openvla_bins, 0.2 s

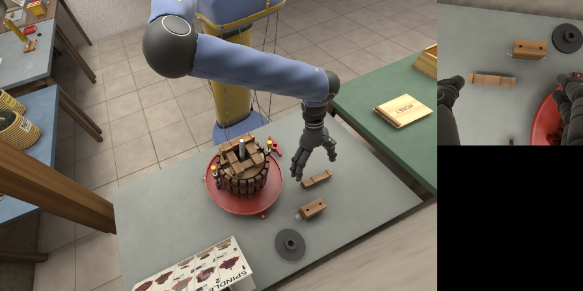R 379 82 802, 24 83 51, -91 38 -18, 151, tips 0 -88 176, 15 86 178, -15 85 178. Base. Camera 1631, -11 -56 -82

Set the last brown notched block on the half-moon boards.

153 138 151 128 135 129 252 128 128 128 128 128 128 128 128 128 128 128 128
